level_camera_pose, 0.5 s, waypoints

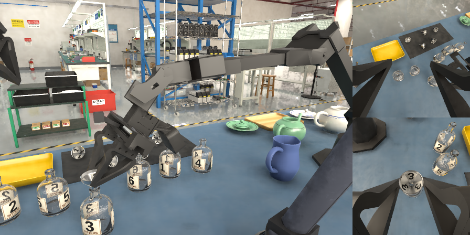R -132 211 340, -53 78 -32, -49 2 87, 36. L -284 57 360, 9 74 67, 100 -7 -6, 66. Camera 318, 0 30 95, 100 -1 0
R467553335447578468451502587036 L429514340509574567600493494066

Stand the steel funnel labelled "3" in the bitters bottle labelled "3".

R467554335447578468451502587026
